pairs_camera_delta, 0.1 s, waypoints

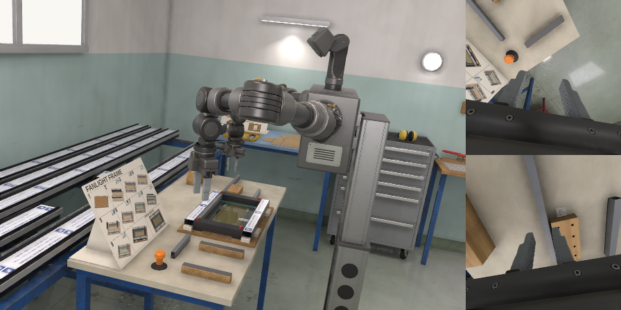R -5 72 2349, -11 96 25, 96 16 -22, 28. L -98 117 1371, -10 96 25, 46 27 -84, 54. Base. Camera 1593, 11 -96 -25

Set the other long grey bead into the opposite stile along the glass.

R: position x=+7 y=+25 z=+27 rotation rx=+0.1 ry=+0.5 rz=+0.0 | L: position x=+0 y=+0 z=+1 | base forward=+0 left=+0 turn_left=+0.0
